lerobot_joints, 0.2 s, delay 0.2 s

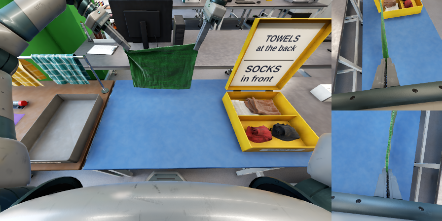R joints 125 24 -127 73 -41 74 -57, 707 -153 389, 0 25 -97, 100 -1 0, 3. L joints 95 41 -77 73 -58 84 -55, 707 191 389, 0 -64 -77, -100 0 1, 3. Torso joints 741. Base. Head 0 54. Camera 130 1 655, 58 0 -82, 0 -100 0
{"right_j1.pos": 125.1, "right_j2.pos": 24.0, "right_j3.pos": -127.3, "right_j4.pos": 72.6, "right_j5.pos": -41.2, "right_j6.pos": 73.7, "right_j7.pos": -56.6, "right_grip.pos": 2, "left_j1.pos": 95.2, "left_j2.pos": 41.3, "left_j3.pos": -77.0, "left_j4.pos": 73.1, "left_j5.pos": -57.9, "left_j6.pos": 84.1, "left_j7.pos": -54.6, "left_grip.pos": 2, "t1.pos": 740.7, "forward.pos": 0.0, "left.pos": 0.0, "turn_left.pos": 0.0, "pan.pos": 0.0, "tilt.pos": 54.4}

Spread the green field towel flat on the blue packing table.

{"right_j1.pos": 125.0, "right_j2.pos": 23.8, "right_j3.pos": -127.0, "right_j4.pos": 72.2, "right_j5.pos": -41.7, "right_j6.pos": 74.4, "right_j7.pos": -56.8, "right_grip.pos": 0, "left_j1.pos": 95.3, "left_j2.pos": 41.4, "left_j3.pos": -77.0, "left_j4.pos": 73.1, "left_j5.pos": -58.0, "left_j6.pos": 84.2, "left_j7.pos": -54.6, "left_grip.pos": 2, "t1.pos": 740.7, "forward.pos": 0.0, "left.pos": -0.1, "turn_left.pos": 0.0, "pan.pos": 0.1, "tilt.pos": 54.3}
